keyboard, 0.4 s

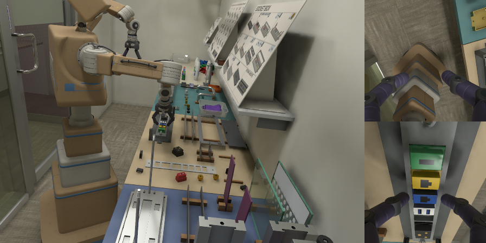R -39 583 1264, 1 95 32, -100 1 2, 44, tips 0 -31 146, 0 30 146. L -285 344 1595, 0 100 0, 96 0 -27, 45, tips 0 31 146, 0 -31 146. Base. Camera 627, 5 40 91, 99 -12 0

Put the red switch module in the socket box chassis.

R> r18 s2 x1 L> x1
